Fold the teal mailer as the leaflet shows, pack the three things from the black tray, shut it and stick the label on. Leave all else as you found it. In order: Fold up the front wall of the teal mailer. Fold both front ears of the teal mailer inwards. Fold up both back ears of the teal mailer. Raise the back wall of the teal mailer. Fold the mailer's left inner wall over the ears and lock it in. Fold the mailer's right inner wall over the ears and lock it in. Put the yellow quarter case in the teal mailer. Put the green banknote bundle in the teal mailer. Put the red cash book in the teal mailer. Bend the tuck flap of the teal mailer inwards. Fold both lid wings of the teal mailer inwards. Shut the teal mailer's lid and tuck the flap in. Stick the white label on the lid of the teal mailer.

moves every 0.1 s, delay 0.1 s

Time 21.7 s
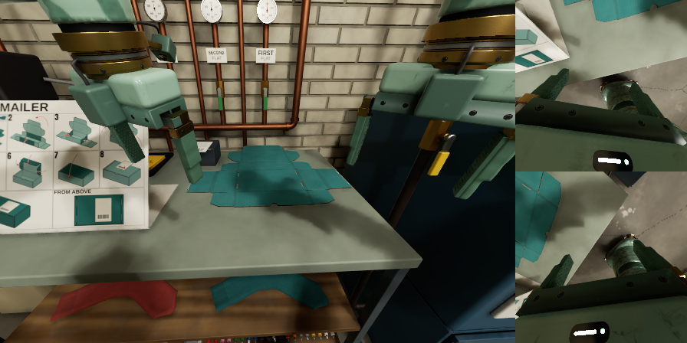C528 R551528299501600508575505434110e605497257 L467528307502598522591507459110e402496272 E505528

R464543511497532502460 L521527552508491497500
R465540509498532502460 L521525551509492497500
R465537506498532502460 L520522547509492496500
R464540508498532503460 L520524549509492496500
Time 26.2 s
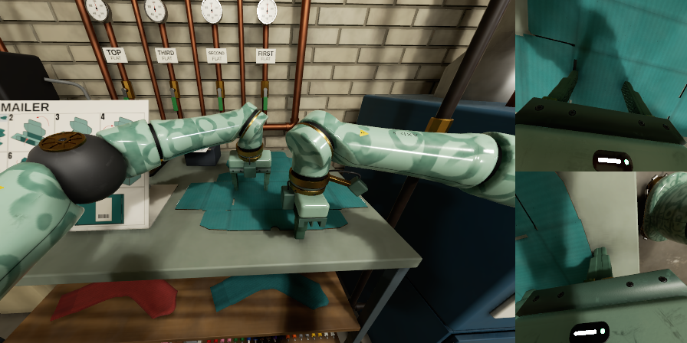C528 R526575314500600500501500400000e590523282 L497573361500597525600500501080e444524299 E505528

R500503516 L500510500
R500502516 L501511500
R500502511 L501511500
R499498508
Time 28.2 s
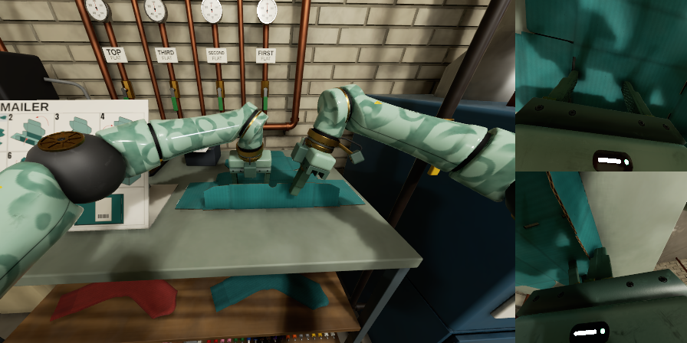C528 R526563339466594500501500400000e587528284 L497572361500597526600500501080e444524298 E505528

R500515511
R500512507
R500510504
hold
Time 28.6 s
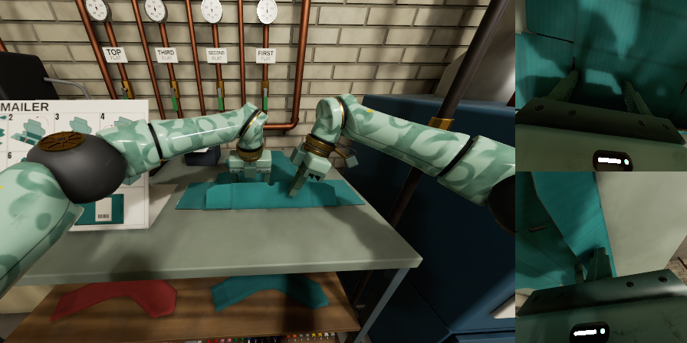C528 R526567342466594500501500400000e585529285 L497572361500597526600500501080e444524298 E505528

hold
hold
hold
hold
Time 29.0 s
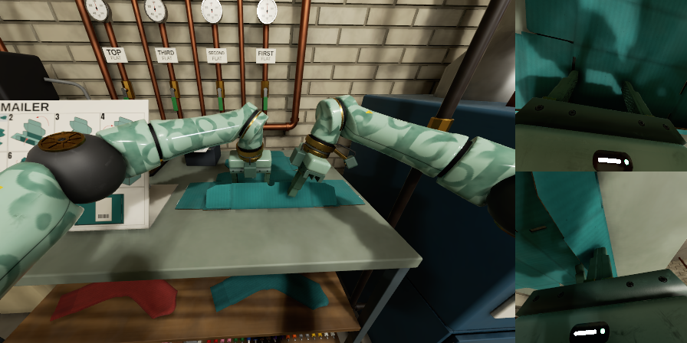C528 R526567343466594501501501400000e585529285 L497572361500597526600500501080e444524298 E505528

R500504499
R500492493
R500480487
R500473481
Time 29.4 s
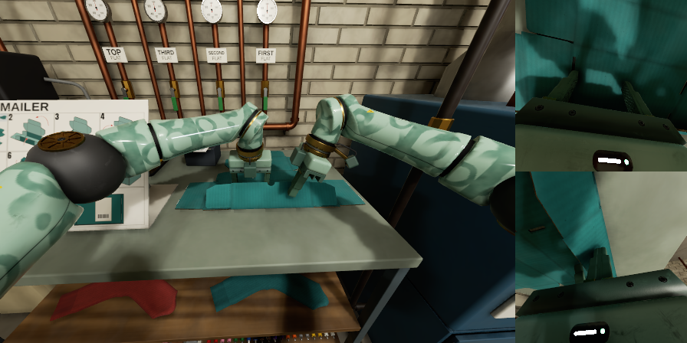C528 R526565340466594500501500400000e587527284 L497572361500597525600500501080e444523298 E505528

R502474476500500500536 L500506499
R513475478501500498500 L495484498
R525475483504501496500 L490460496499499500460
R533482487511502490500 L486452492500490497460
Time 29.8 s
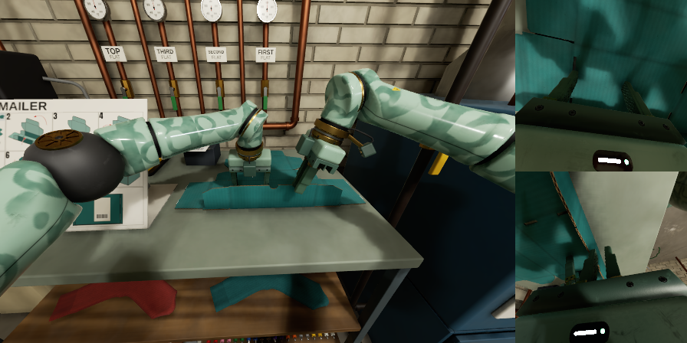C528 R529554331468595502500502400036e595520277 L495567360500597524600500501080e443518296 E505528

R539495491517503483500 L485462487500481495460
R545505496520504479500 L482474482500472493500
R546507498519503481500 L481480477500467492500
R529503499512502488500 L481484472500465492500
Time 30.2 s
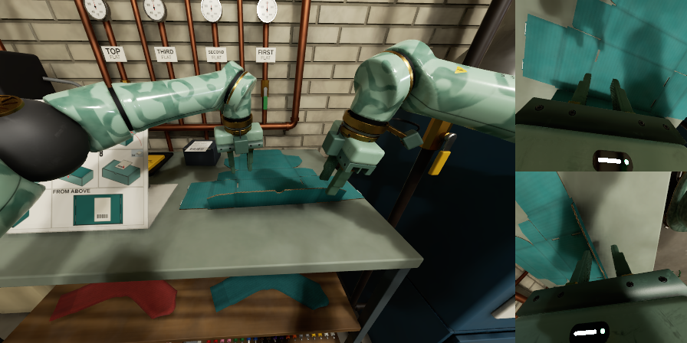C528 R547552328492596528500528404036e608516268 L488552354500597525594491533036e433511293 E505528

R510501499 L482489470499464491500
L482495472501464490500
L483500473502464490500
L485502473503465490500
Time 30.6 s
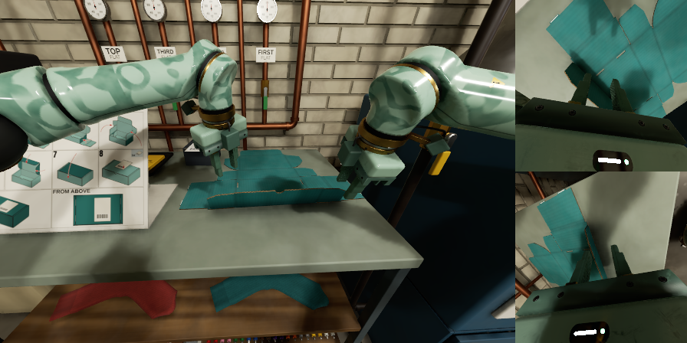C528 R552553328500594534501534406036e609515267 L481548342501596527562479576036e418511290 E505528

L486504474504465490500
L486508475504465490500
L488510476504467490500
L493507484502480494500
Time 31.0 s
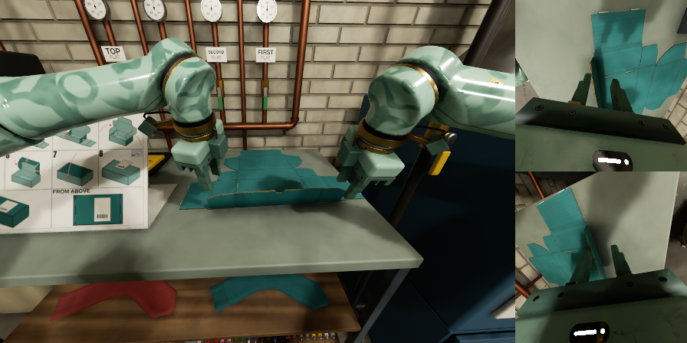C528 R552553328500594534501534406036e609515267 L474551331500594533512467594036e407515287 E505528

L498503494500493498500
hold
hold
R507497516499496500500 L506498502498496500500
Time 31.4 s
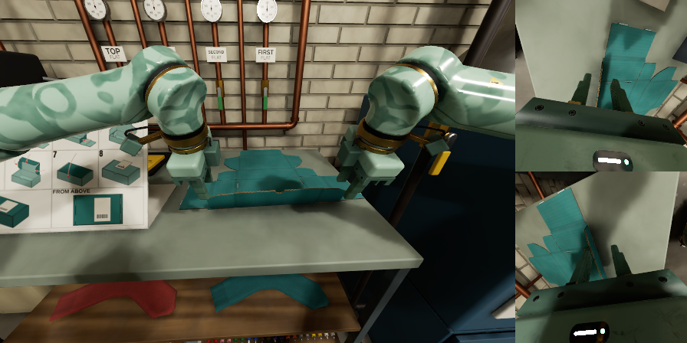C528 R552553328500594534501534406036e609515267 L473552328500594534499466594036e406515287 E505528

R513496531497492500500 L512497505497492500500
R511505526 L510505507
R504515513500498499500 L503515507
R499525508 L499525508
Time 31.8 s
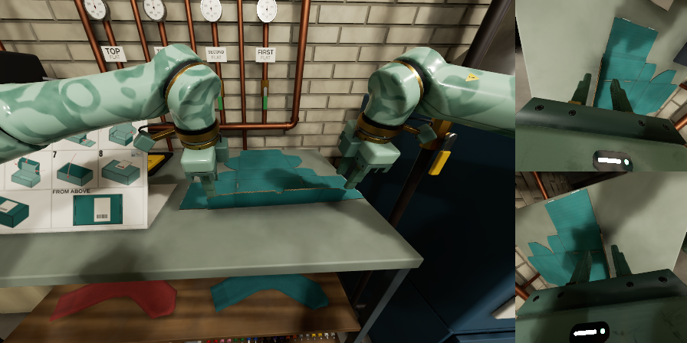C528 R556553337497595531507531405036e606516269 L477552330497595531493469595036e411515289 E505528

R498531510500500500464 L499531509500500500464
R499523507 L499523507
R500508502
R500499499501500500500
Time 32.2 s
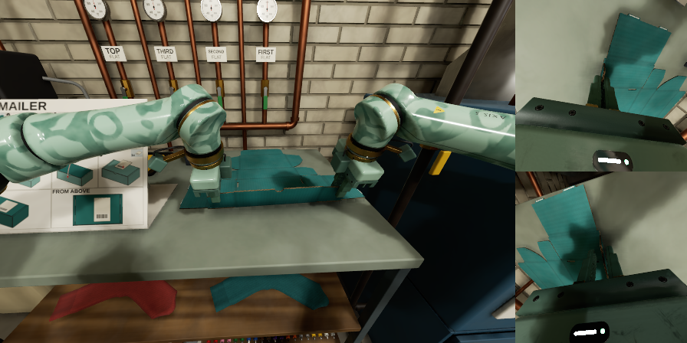C528 R555564341498595530508531405002e606522272 L476563334497595532492468595002e411521291 E505528

R500498499501498500500 L500501499499502501500
R498497492501489496500 L498499496499514504500
R495494484501480492500 L497497492499527508500
R493494480501475491500 L497496488499532510500
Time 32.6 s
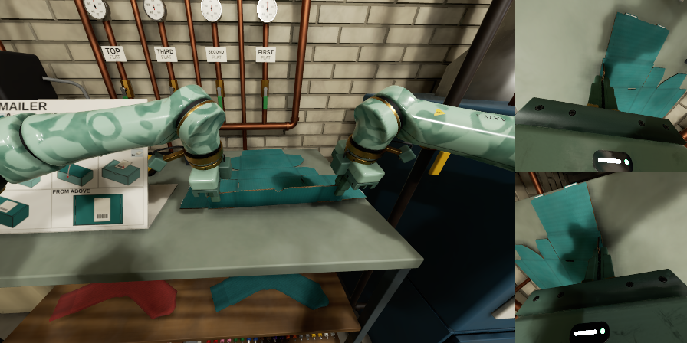C528 R555564338498595531520531407002e606521271 L476562333498595532506468595002e409520290 E505528

R492495480501474491500 L499496489499533510500
R491495480501475491500 L501496489498533511500
R490495479501475491500 L502496489498533511500
R489496478501474491500 L504497487499533510500
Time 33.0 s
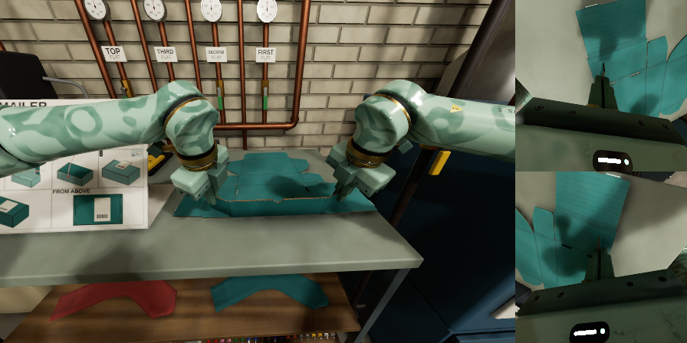C528 R551562330500595531557525422002e608517268 L476561329500595532556473578002e408516288 E505528

R488496478501475491500 L505498486499532510500
R487496478501475491500 L506498485499532510500
R487497477501475491500 L507498484498533510500
R486498476500474491500 L508500482498533511500
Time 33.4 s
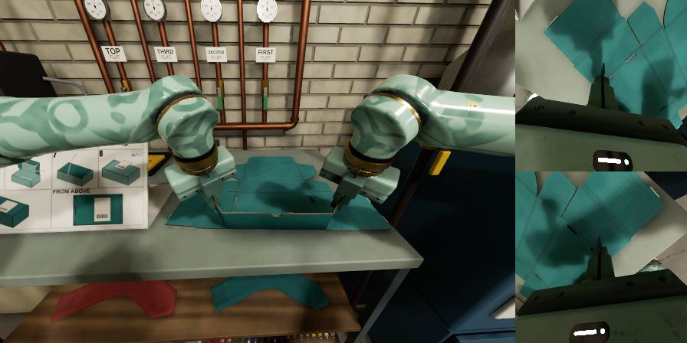C528 R546561320502595530585514449002e607513267 L479560323502594533589483542002e408513287 E505528

R487499477501476492500 L509501482499533511500
R491499485501484495500 L511502487499534512500
R497499495 L513502494498535513500
L514503497498536513500
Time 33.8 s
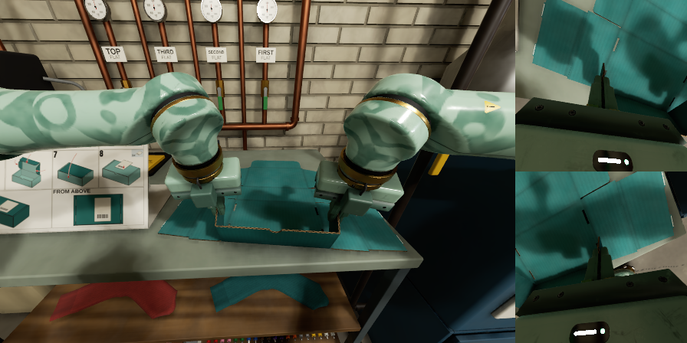C528 R541561313504595530597504475002e605510267 L483559318504594533600499492002e411510287 E505528

L513504495499536513500
L512505493500537513500
L511506491500536513500
L510506490499536514500
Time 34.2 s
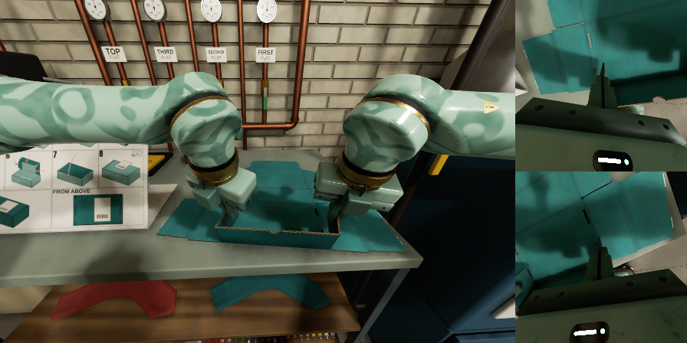C528 R541561313504595530597504475002e605511267 L489559315504594533580517442002e416507287 E505528

L508507489499536514500
L506507488500536513500
L504507487500533512500
L501506492499521508500
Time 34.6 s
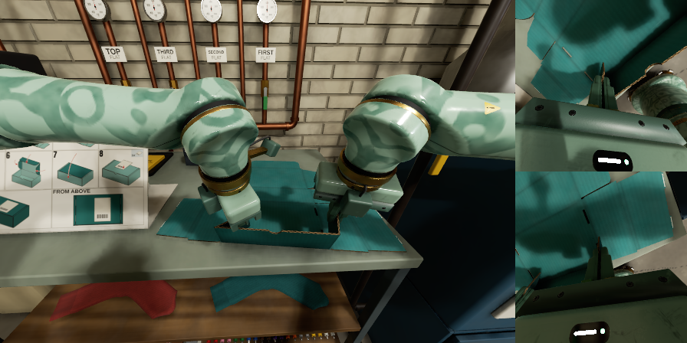C528 R541561313504595531597504475002e605511267 L493561310504595532534529411002e420504287 E505528

R499498500500497500500 L499504498499505503500
R494498501500484496500 L497502504498488497500
R488498501500471492500 L495500509498474493500
R485499499500464489500 L492500512498467490500
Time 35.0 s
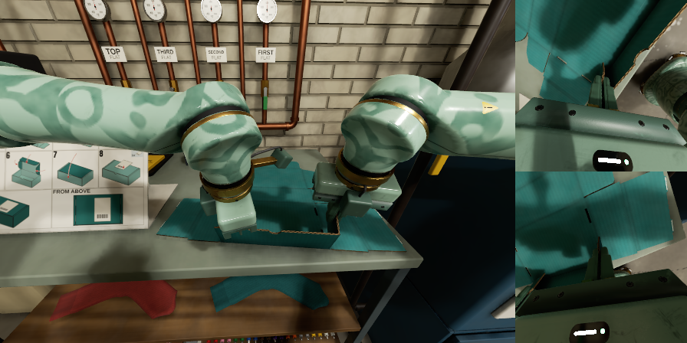C528 R540561313504595531599501484002e604510268 L493561310504595532529530409002e419504287 E505528

R485499498500463489500 L491500512498466490500
R486499496500463489500 L489500511498466490500
R487500494500462490500 L488501509498466491500
R488501491500462490500 L486501508498466491500
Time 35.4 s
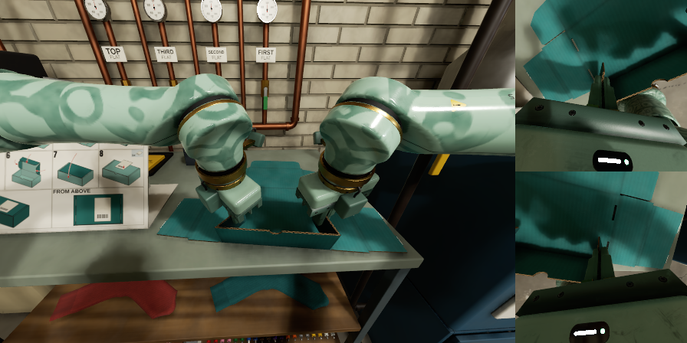C528 R533561312505595531589482542003e597506270 L490559315504595532577517438002e416508287 E505528

R489501490500462489500e495492498 L485502507498465490500e490504498
R491501488499462489500e497492497 L484502505498466490500e490504497
R493501488499464490500e499495497 L485502503499469492500e489506499
R497500492499477495500e503498497 L489503502500480496500
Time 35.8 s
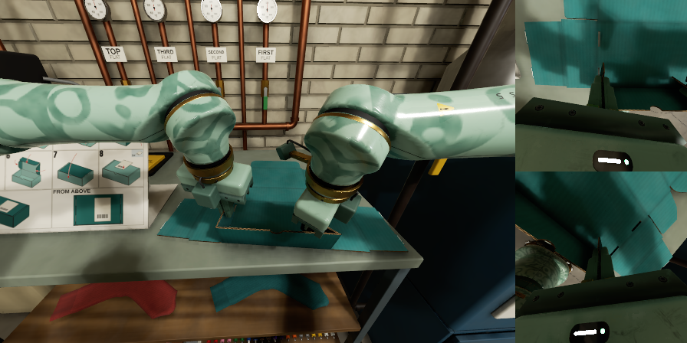C528 R528563308505595531549471582003e594503270 L485559317505595531599501483002e411510287 E505528

R499499496500492500500
R502497502500509505500
R506495508501523510500
R509495510501531512500
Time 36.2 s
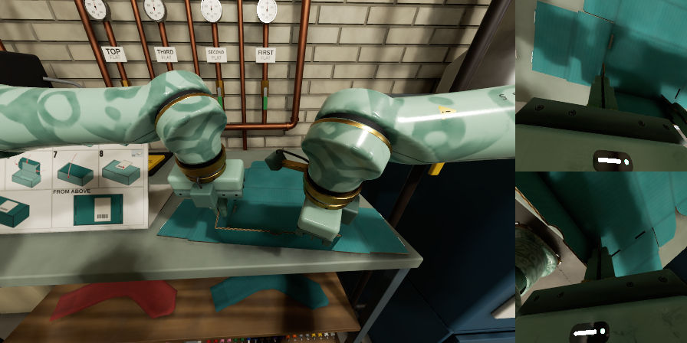C528 R528563307504595531545471584003e594503270 L483559317504595531600498494002e410511287 E505528

R511495509501533512500
R512495508501533512500
R513495507501533512500
R514496505500533512500
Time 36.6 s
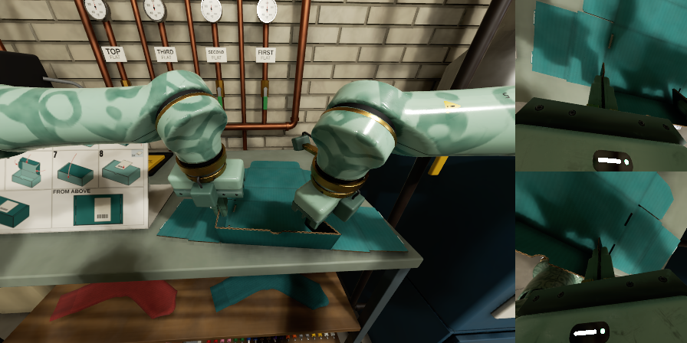C528 R533561312504595532586481547002e598506269 L483559317504595531600498494002e410511287 E505528

R514497503500533513500
R514498501500532512500
R513498500500530511500
R509498499500519508500 L498502501501499501500
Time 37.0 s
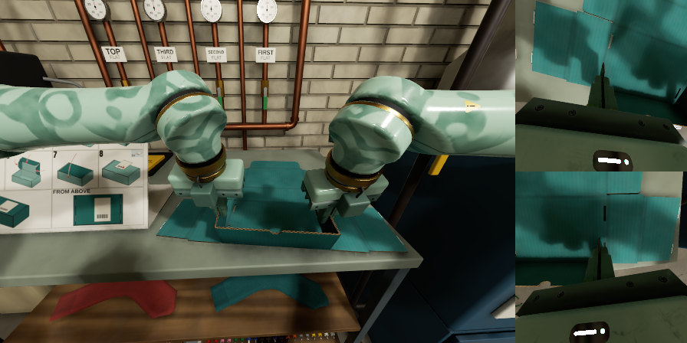C528 R538561313504595532600494505002e602508268 L483559317504595531600498494002e410511287 E505528

R503498499499507504500
hold
hold
R500499499499499501520 L499502501501499501520
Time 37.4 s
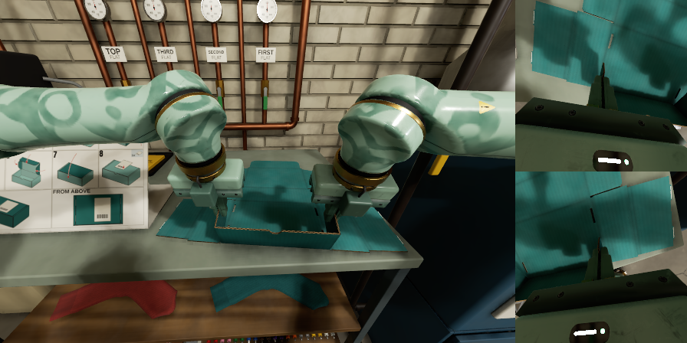C528 R540561313504595532599500487002e604509267 L483559317504595530600498494002e410511286 E505528

hold
L499502501
L500500500501500501500
R500497498 L500496499
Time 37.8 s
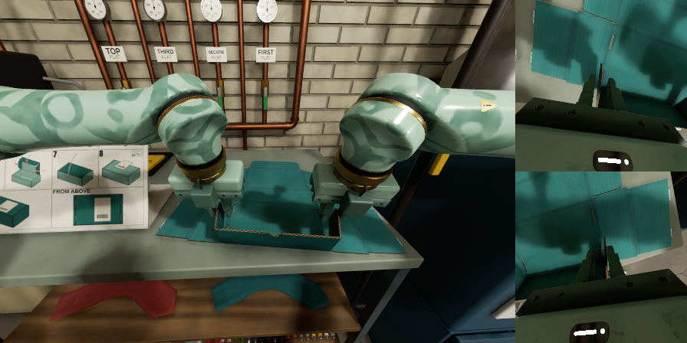C528 R540560313503595531599500488022e604510267 L483560318503595531600498495022e410511287 E505528

R499479493 L499478493
R498464492 L498463492499500500500
R495473514498499500500 L494473516492501501500
R493493544494499500500 L489493546485502502500
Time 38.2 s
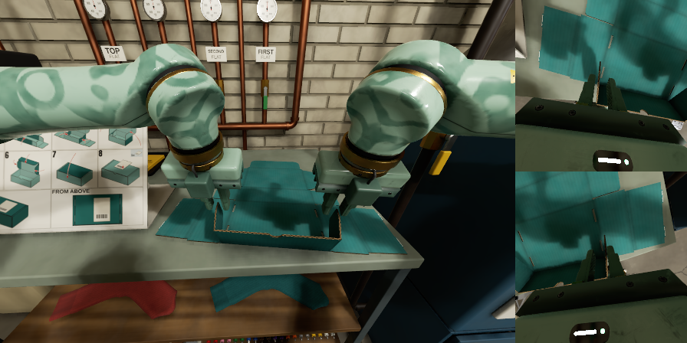C528 R540552311503595531599501488022e604506265 L482552316503595531600499495022e410506284 E505528

R491508559493499500500 L485508559481502502500
R490511554494498500478 L483511553482502501478
R489513546497498500500 L480513544489501501500
R488521544499499500500 L478522540494500501500
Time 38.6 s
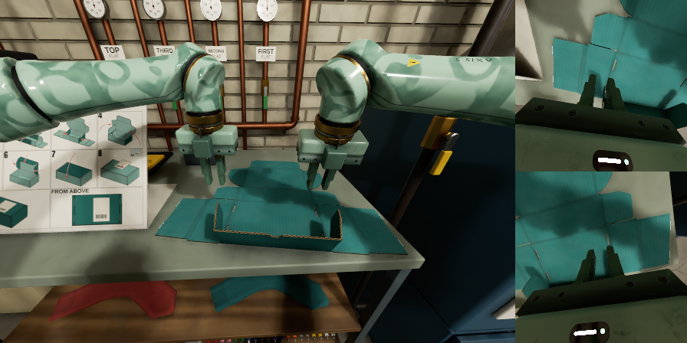C528 R536553334502598521600500491000e586508276 L476552339501600503600500491000e423509290 E505528

R487534541 L476536536
R488541535 L476543529
R492527521 L484529517
R497509507 L494510505
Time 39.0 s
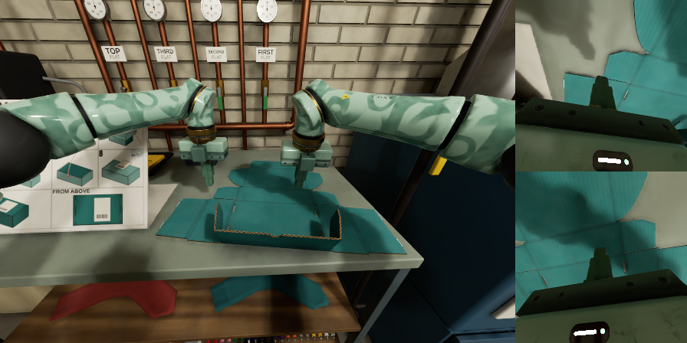C528 R531566349502598519600500491000e576516283 L467565352500600499600500491000e425516294 E505528

hold
L500500499
R500502499 L500503501
R500507498 L501512501500501500500
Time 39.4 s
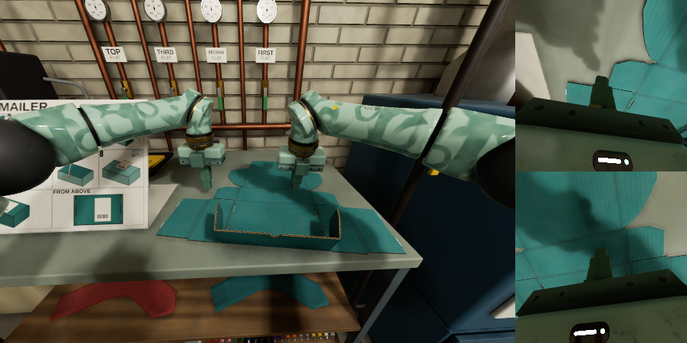C528 R530568351502598521600500491000e575518284 L465568354500600500600500492000e425518295 E505528

R501513497 L504520500
R501517497 L510516499500501500500
R501515497 L515506498
R500494500 L500501499500500500510
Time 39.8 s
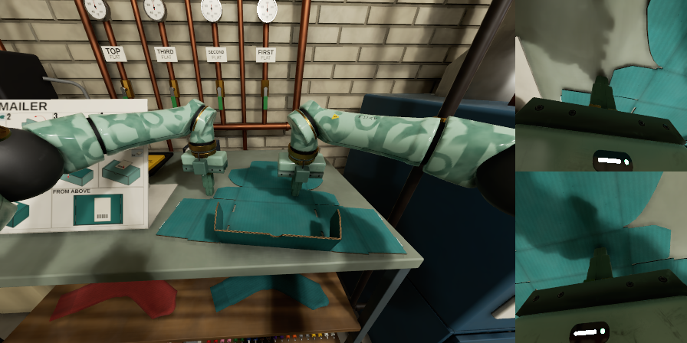C528 R531573350502598521600500491000e577521284 L466573354500600500600500491000e425521295 E505528

L500500500500500500505
hold
hold
hold
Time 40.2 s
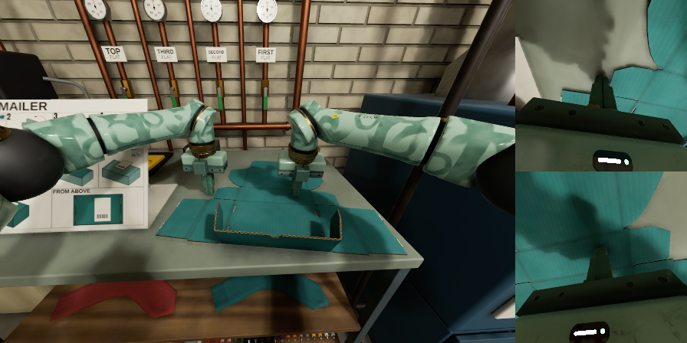C528 R531572351502598521600500491000e576520284 L466574354500600500600500490000e425521295 E505528

R501505497 L500501499
R502511496 L502502499
R502509498 L509503499500501500500
L515503498
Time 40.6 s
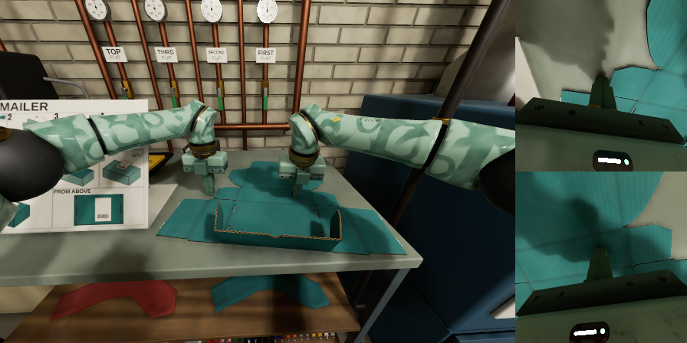C528 R531574351502598522600500491000e578521285 L467574355500600500600500490000e426521296 E505528

L514503498
L509502499
L509496499
L509490499
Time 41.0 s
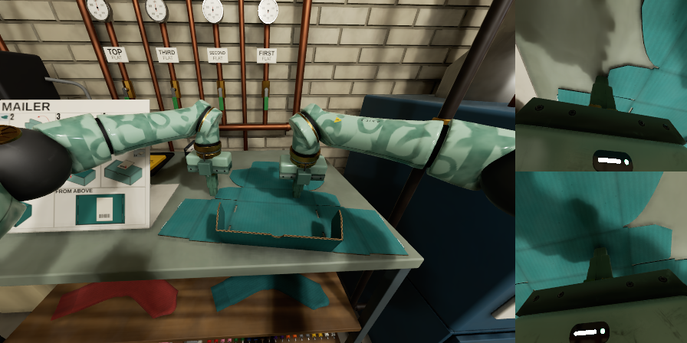C528 R532574350502598521600500491000e578521285 L469574355498600501600502490000e427521296 E505528

L510484498
L510483498
L513483498
L516483498
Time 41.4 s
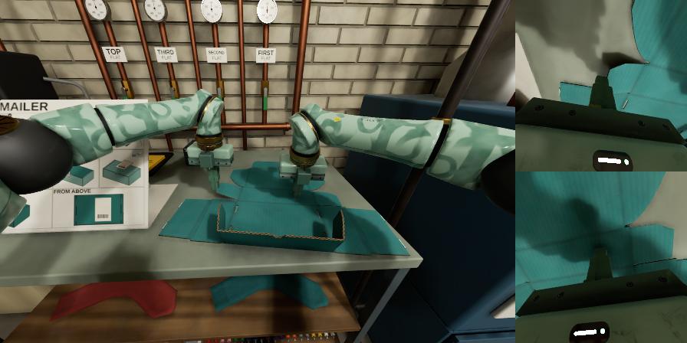C528 R532574350502598521600500491000e578521284 L471567354499600500600501490000e430518296 E505528

L520485498
L523490498
L526500497
L527510498
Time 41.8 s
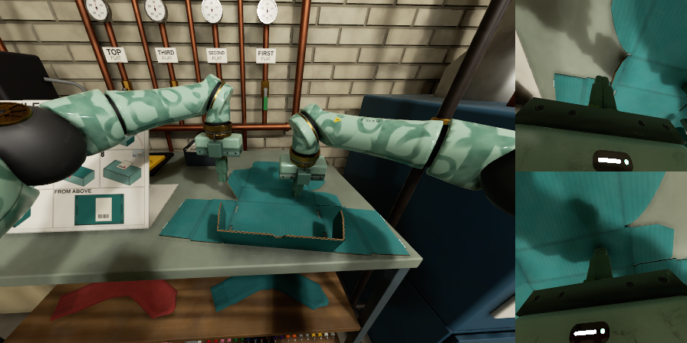C528 R531574350502598521600500491000e578521285 L479561353499600500599501490000e436515295 E505528

L522514498500500499500
L519515498
L515518498
L515523498
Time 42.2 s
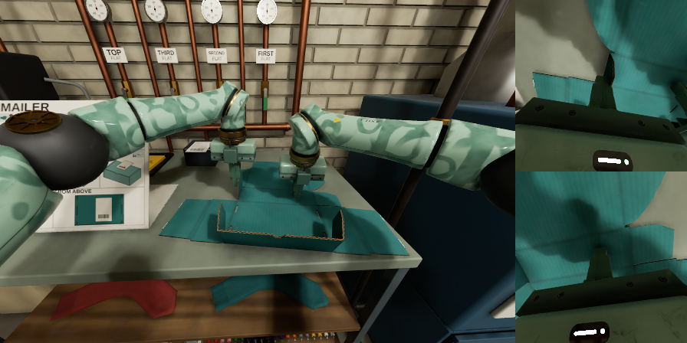C528 R532574351502598522600500491000e578521285 L487564353500600501600500490000e442517297 E505528

R500502502500500500500 L500502502500500500500
hold
hold
hold
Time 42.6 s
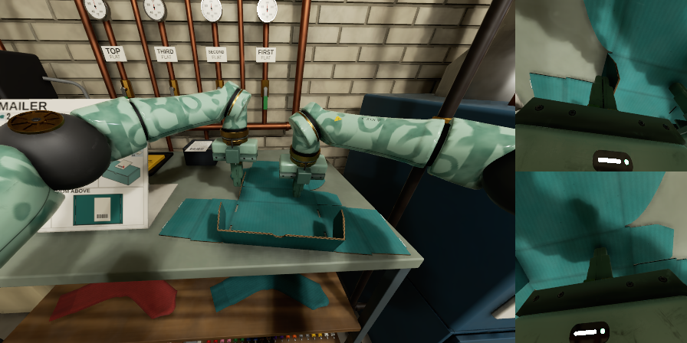C528 R532573350502598522600500491000e578520284 L488564353500600501600500491000e443517296 E505528

hold
hold
hold
L502500500
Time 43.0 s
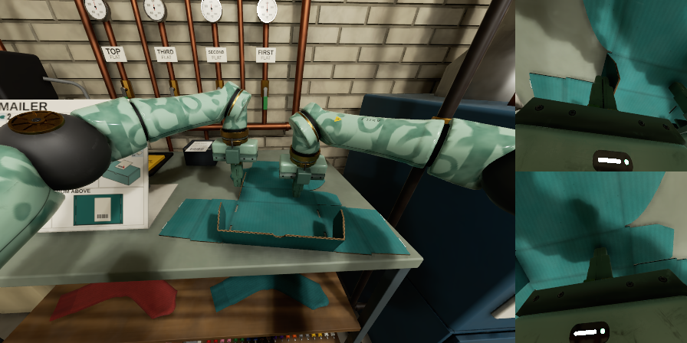C528 R532573350502598522600500491000e578520284 L488565353500600501600500490000e443517296 E505528

R500506500 L507503499499500500500
R500509500 L512506499498501500500
R500510500 L512511499499501500500
L509516500
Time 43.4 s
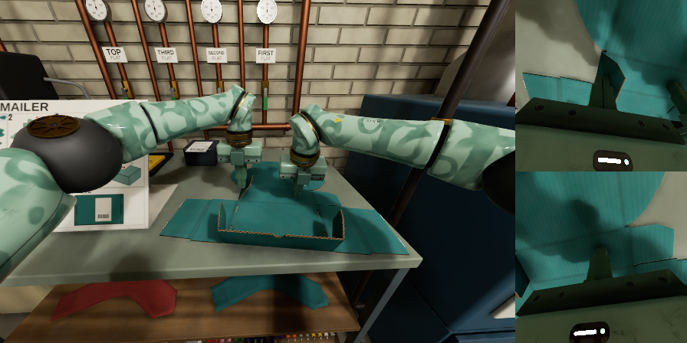C528 R531574351502597523600500491000e578521285 L492567353500600500599500490000e447519297 E505528

L505518500
L503517500
L501510501
R504508499 L499505501
